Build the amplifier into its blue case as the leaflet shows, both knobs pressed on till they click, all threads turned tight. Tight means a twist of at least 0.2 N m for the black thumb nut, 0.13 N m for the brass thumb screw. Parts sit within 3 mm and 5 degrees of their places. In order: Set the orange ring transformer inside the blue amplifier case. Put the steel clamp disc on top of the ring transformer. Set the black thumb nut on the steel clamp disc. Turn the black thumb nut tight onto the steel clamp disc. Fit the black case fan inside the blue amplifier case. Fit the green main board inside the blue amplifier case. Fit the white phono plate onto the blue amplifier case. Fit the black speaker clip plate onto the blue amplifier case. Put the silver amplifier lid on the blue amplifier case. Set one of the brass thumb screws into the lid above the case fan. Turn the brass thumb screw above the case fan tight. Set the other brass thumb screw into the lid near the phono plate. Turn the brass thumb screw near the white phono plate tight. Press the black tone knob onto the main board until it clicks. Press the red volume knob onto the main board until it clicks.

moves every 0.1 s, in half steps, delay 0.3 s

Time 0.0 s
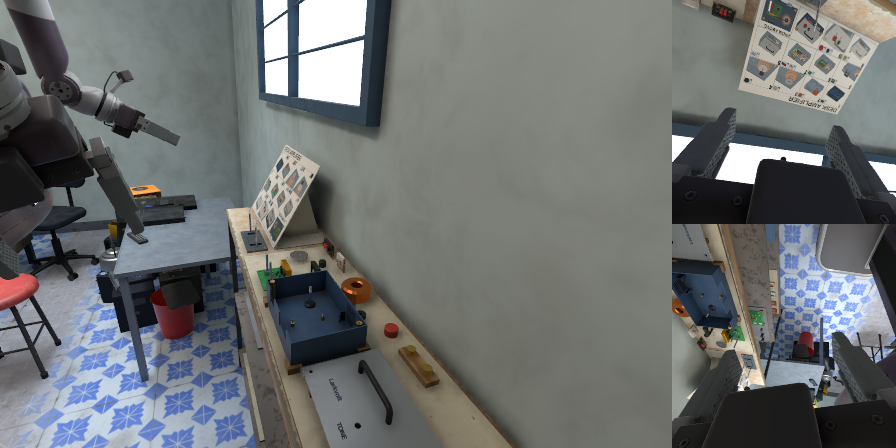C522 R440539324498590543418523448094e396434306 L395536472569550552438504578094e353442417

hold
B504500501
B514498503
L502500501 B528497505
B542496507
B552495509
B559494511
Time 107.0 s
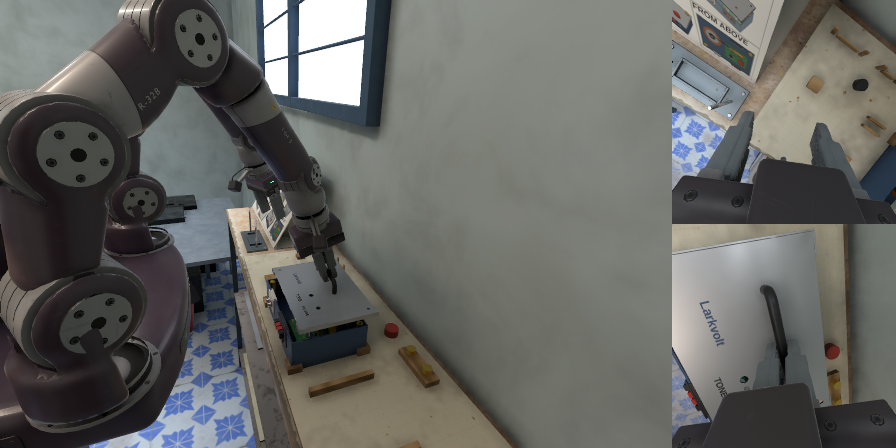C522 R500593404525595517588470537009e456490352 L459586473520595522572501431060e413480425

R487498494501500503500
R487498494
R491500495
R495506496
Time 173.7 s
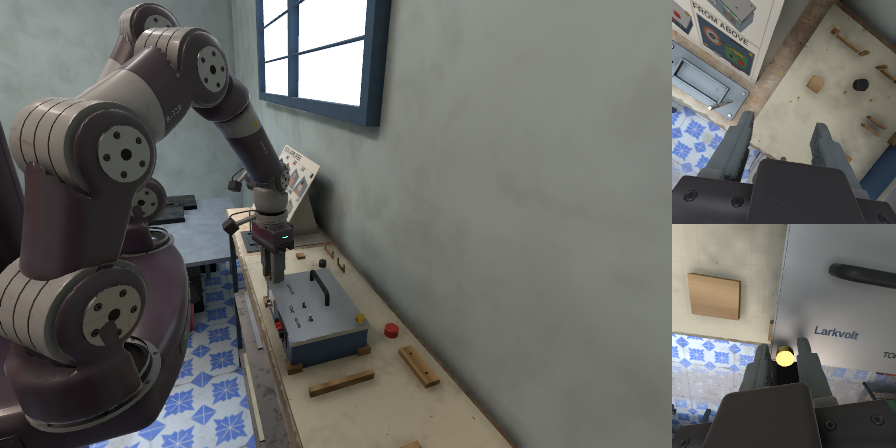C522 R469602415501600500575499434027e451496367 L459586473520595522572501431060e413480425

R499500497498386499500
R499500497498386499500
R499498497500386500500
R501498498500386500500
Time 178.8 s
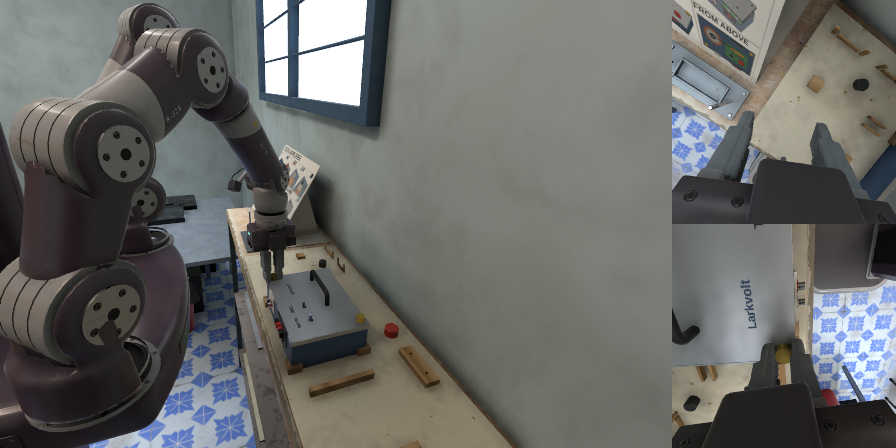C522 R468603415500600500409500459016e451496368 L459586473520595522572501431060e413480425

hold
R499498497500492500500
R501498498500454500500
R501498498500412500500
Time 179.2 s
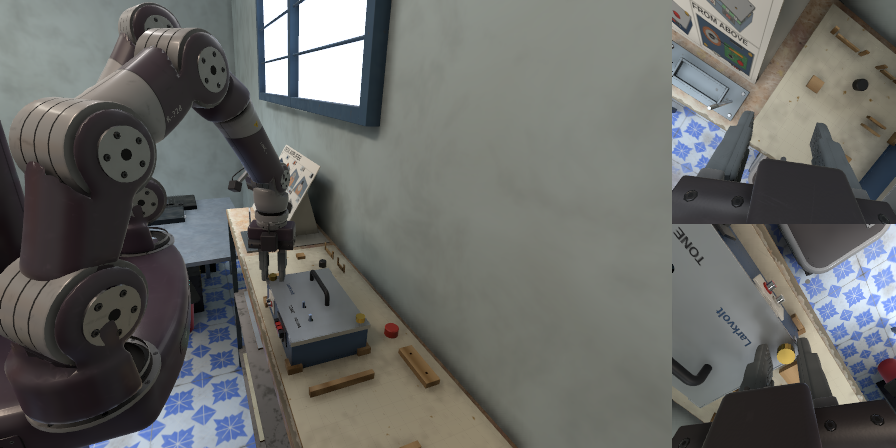C522 R469603415501600500400501499027e451496367 L459586473520595522572501431060e413480425

R499498497500390500500
R499498497500386500500
R499500497498386499500
R499500497498386499500
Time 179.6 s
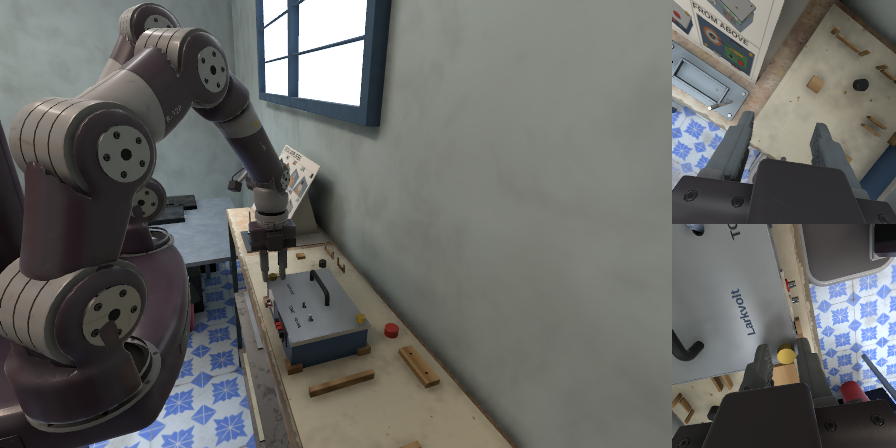C522 R469602415501600500409501458027e451496367 L459586473520595522572501431060e413480425

R499498497500386500500
R499498497500386500500
R499498497500386500500
R499498497498386499500
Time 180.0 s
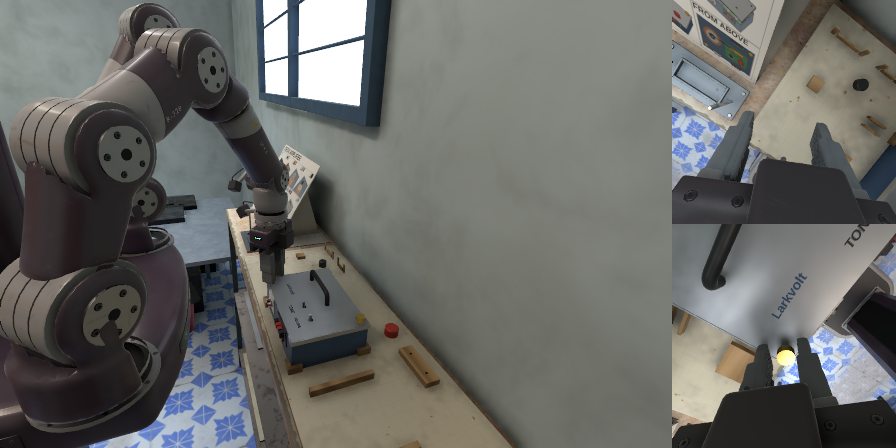C522 R469603415501600500470500405027e451496368 L459586473520595522572501431060e413480425

R501498498498386499500
R501500498498386499500
R499498497498384499500
R499498497500386500500
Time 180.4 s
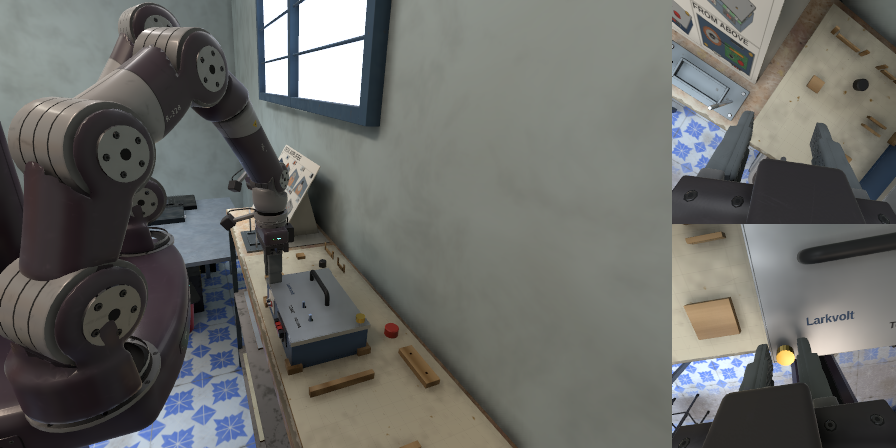C522 R469602415501600500541500409027e451496367 L459586473520595522572501431060e413480425

R499498497499386502500
R499498496498386499500
R501498498498384499500
R499498497498386499500
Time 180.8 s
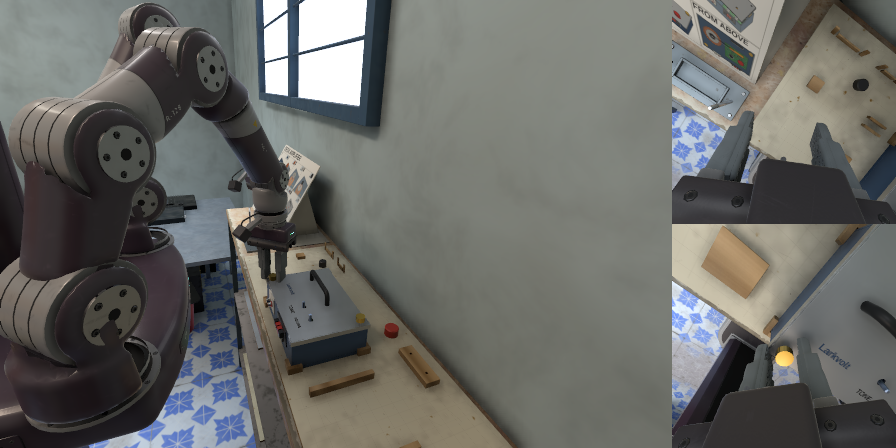C522 R469602415501600500598499479027e451496367 L459586473520595522572501431060e413480425

R499500497500386500500
R499498497500386500500
R501498498500386500500
R501498498498386499500
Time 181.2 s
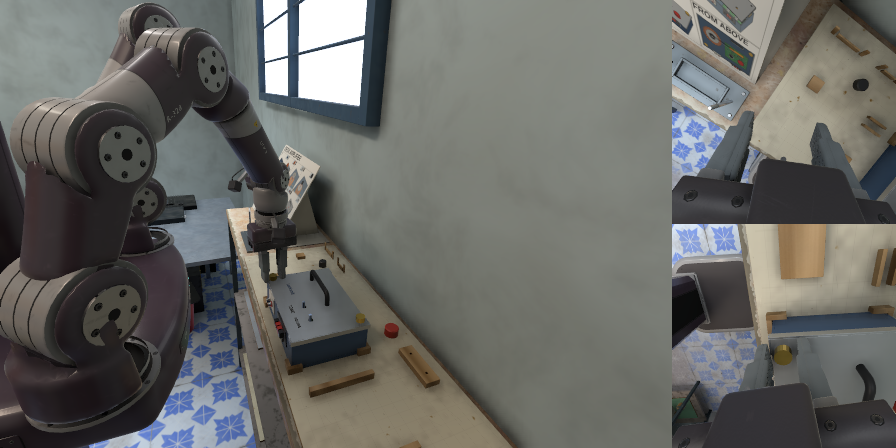C522 R469602415501600500586499550027e451496368 L459586473520595522572501431060e413480425

R499498497498386499500
R499498497500386500500
R499498497500386500500
R499500497500394500500
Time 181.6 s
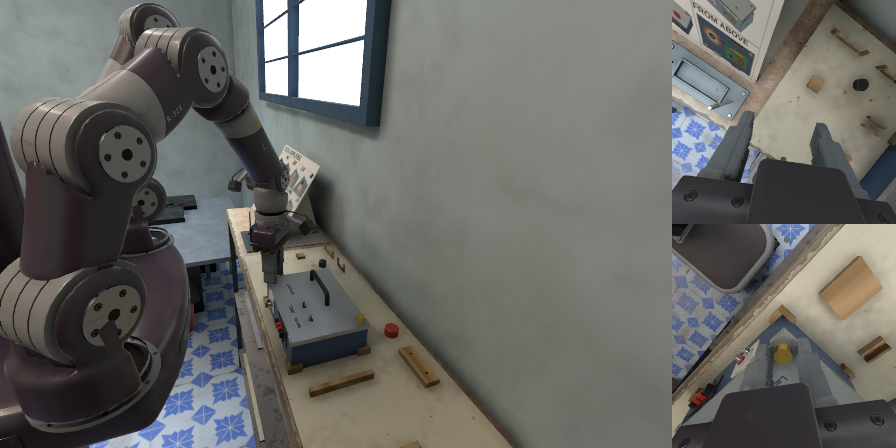C522 R469602415501600500521500598027e451496368 L459586473520595522572501431060e413480425

R499500497500432500500
R501498498500474500500
hold
R499498497500500500472
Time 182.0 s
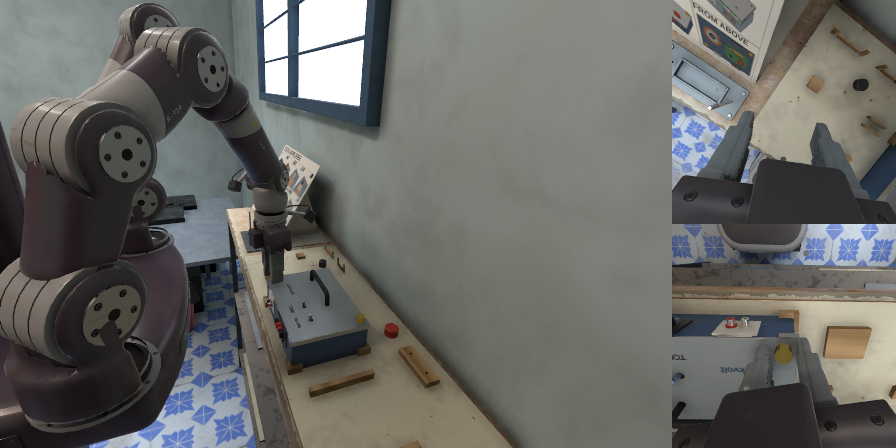C522 R468603415501600500438501578027e451496368 L459586473520595522572501431060e413480425

hold
hold
hold
R499498497500508500500
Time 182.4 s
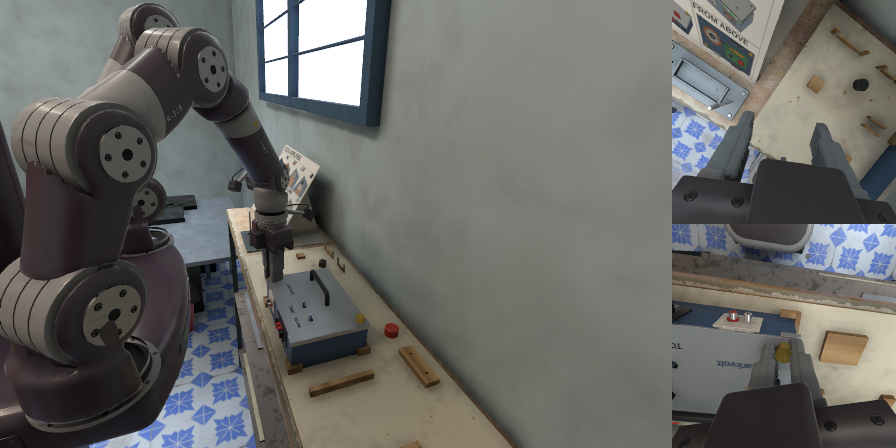C522 R469602415501600500434501575016e451496368 L459586473520595522572501431060e413480425

R499498497502548501500
R499498497502588501500
R499498497502610501500
R498498499500614500500
R498498499502614501500
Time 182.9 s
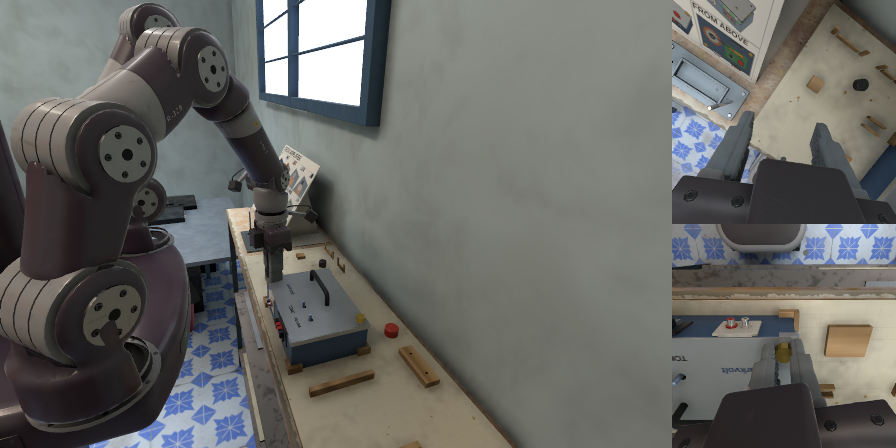C522 R469602415501600500453500588016e451496367 L459586473520595522572501431060e413480425

R498498499503614499500
R497498501503616499500
R497498501502614501500
R499498502502614501500
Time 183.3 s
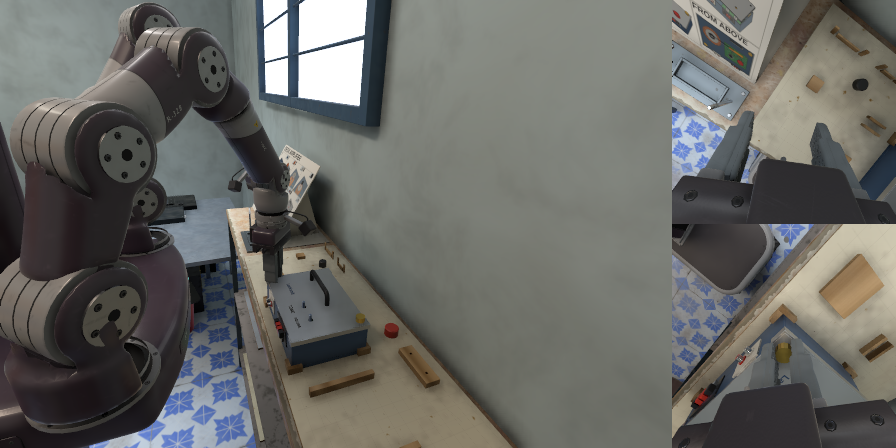C522 R469602415501600500532500595016e451496367 L459586473520595523572501431060e413480425

R499498502503614499500
R499498502503614499500
R501498504503614499500
R501498503503616499500
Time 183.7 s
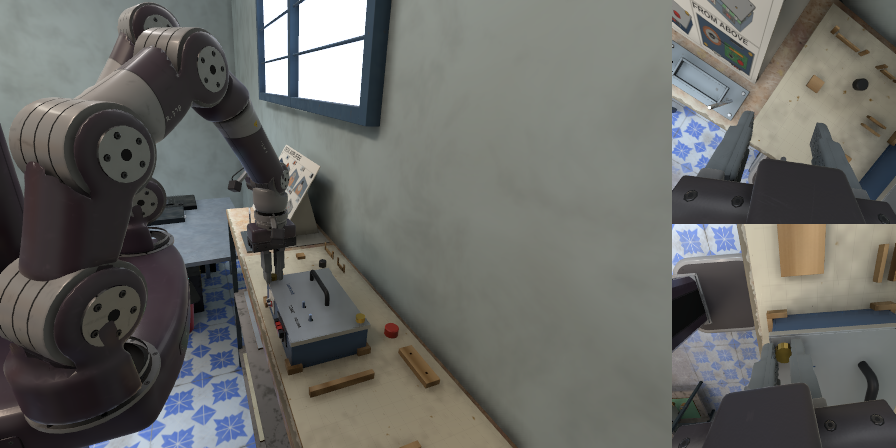C522 R469602414501600499592500539016e451496367 L459586473520595523572501431060e413480425

R503498503504616499500
R503498503503614497500
R503498503503606497500
R503498503503568499500
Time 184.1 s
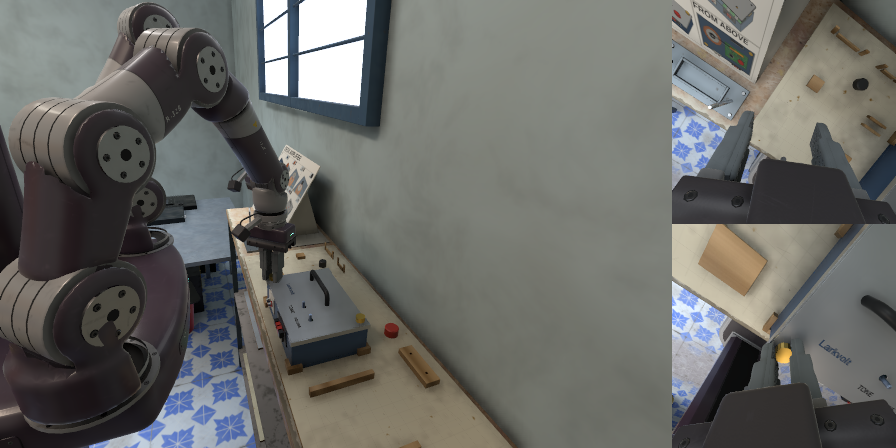C522 R468603414500600499591499458016e451496368 L459586473520595523572501431060e413480425

R504498501503526499500
hold
hold
R506498502503518499500
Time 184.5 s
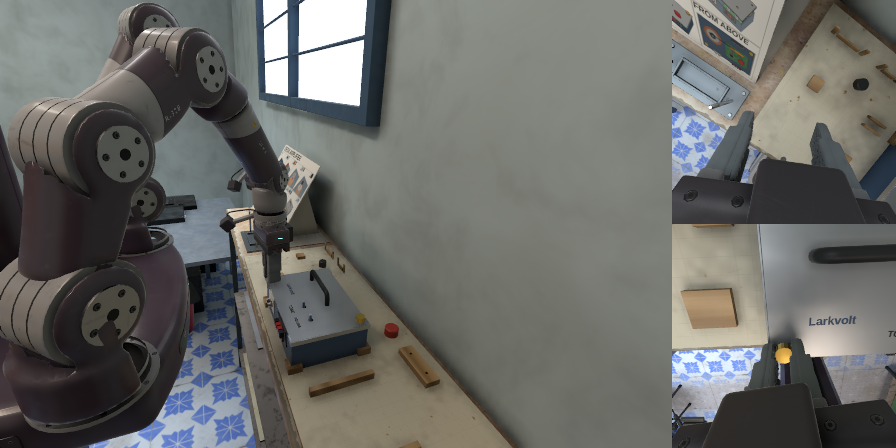C522 R468603415500600499550499414016e451496368 L459586473520595522572501431060e413480425

R506498502503538499500
R506498502503546499500
R506498502503546499500
R506498502503546499500
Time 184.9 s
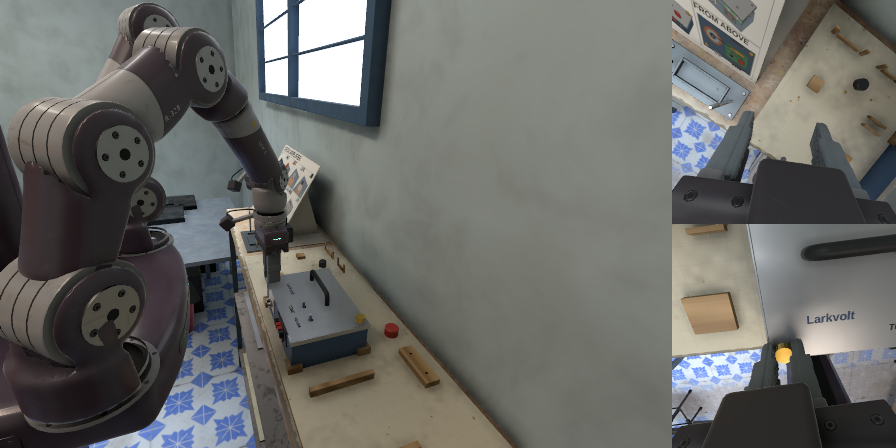C522 R468603415500600499542499409016e451496367 L459586473520595522572501431060e413480425

R506498500503546499500
R506498500501546498500
R504498499501546498500
R504498499501546498500
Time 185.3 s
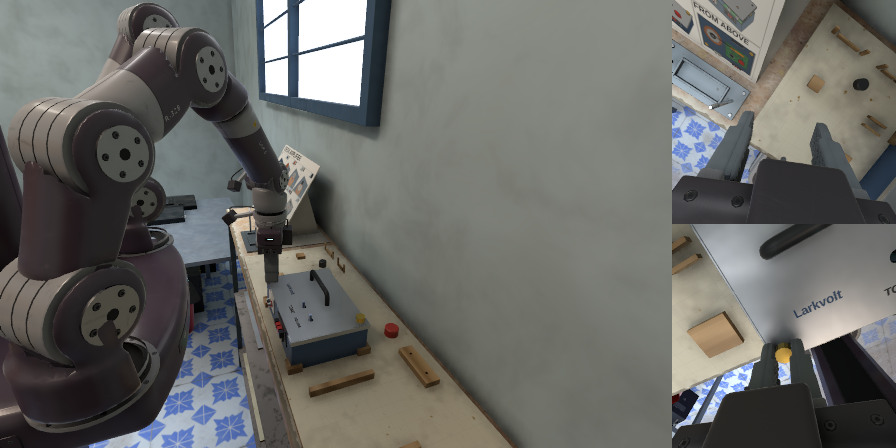C522 R468603415500600499509499400016e451496367 L459586473520595522572501431060e413480425

R504498499501546498500
R504498499501546498500
R504498499501546498500
R505498498503546499500
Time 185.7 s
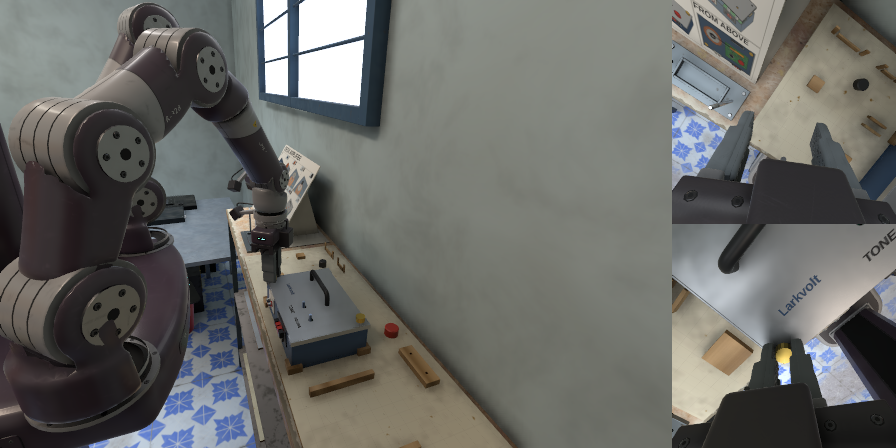C522 R468603415500600499480499402016e451496368 L459586473520595522572501431060e413480425

R505498498503544499500
R505498498501534498500
R505498498501524498500
R503498497501518498500
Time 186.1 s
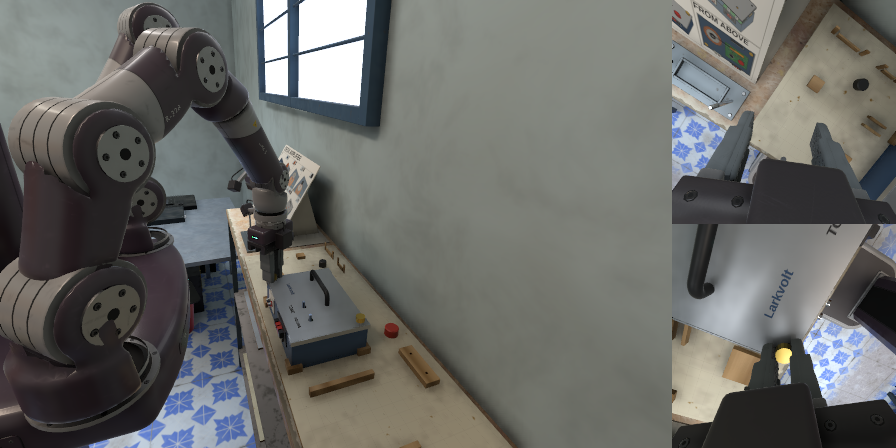C522 R468603415500600500445500416016e451496367 L459586473520595522572501431060e413480425

R501498498500492500500
hold
hold
hold
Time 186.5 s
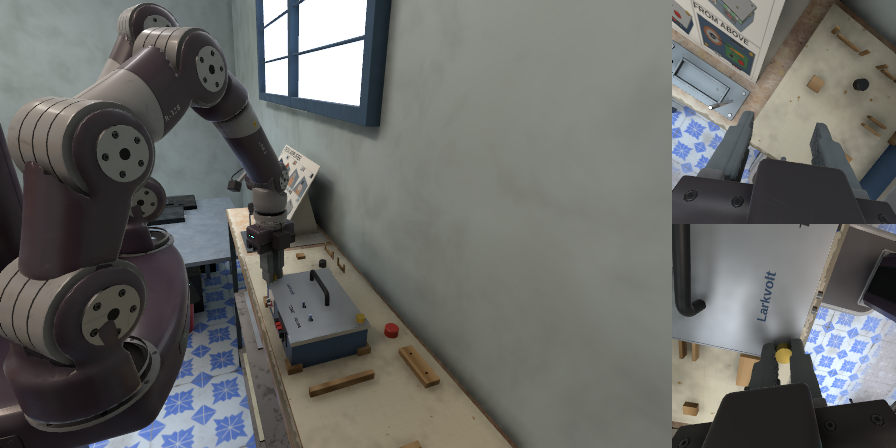C522 R468603415500600500433500426016e451496367 L459586473520595522572501431060e413480425

hold
R501500498500526500500
R501500498500550500500
R501498498502558501500
R501498498503552499512
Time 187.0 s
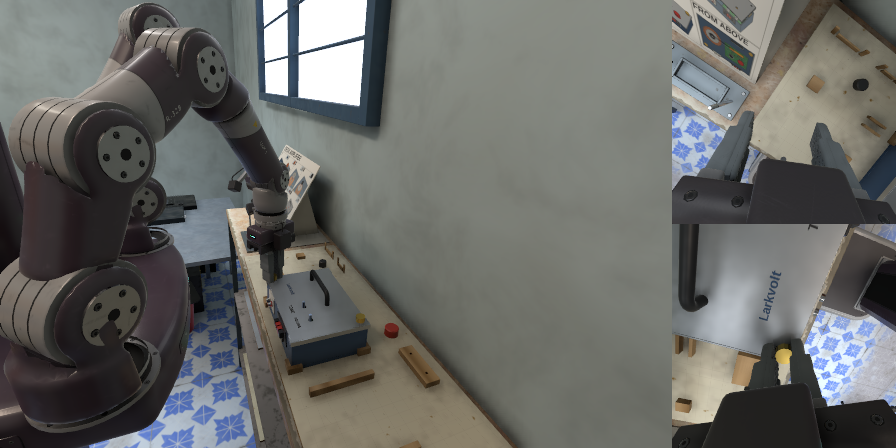C522 R468603415500600500437500422016e451496367 L459586473520595522572501431060e413480425

R499498497501534498500
R499500497
R499500497
R501496498 L501498496
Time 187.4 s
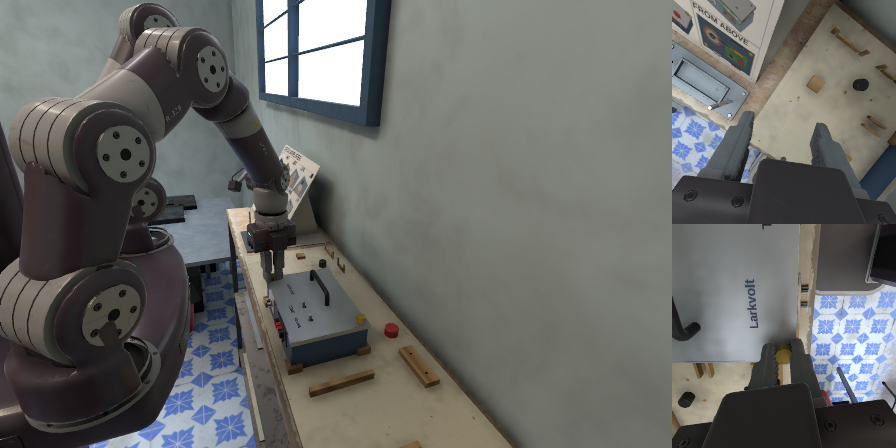C522 R468603415500600500414500449021e451496367 L459586473520595522572501431060e413480425

R502480494504498499500 L517498493501506498500
R507464486510492497503 L536502487501512498489
R525460458518478489500 L560520480503518497500
R542464432525464481507 L579540472503522497481
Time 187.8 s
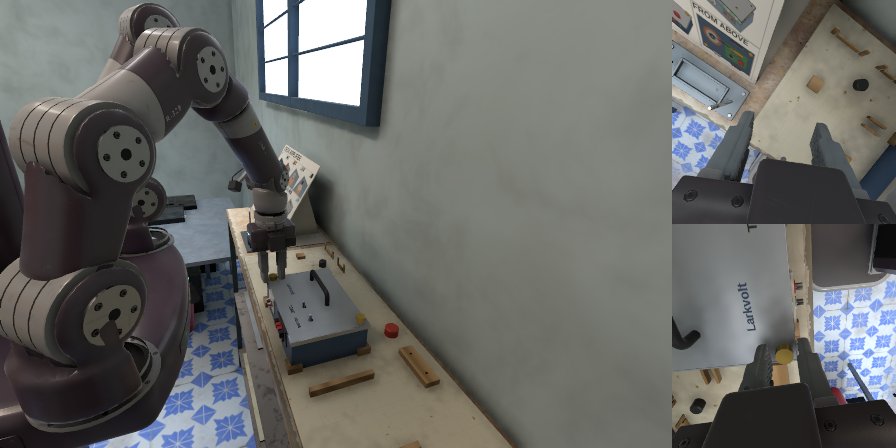C522 R468602415501600500411501454028e451496367 L459586473520595522572501431060e413480425

R556470411524456474500 L591554470501524496500
R562474399518454472507 L593562471501522498500
R562478392506456470500e490464425 L589570474500520500500e550528515
R563478391498458470508e492464442 L583570474500520500500
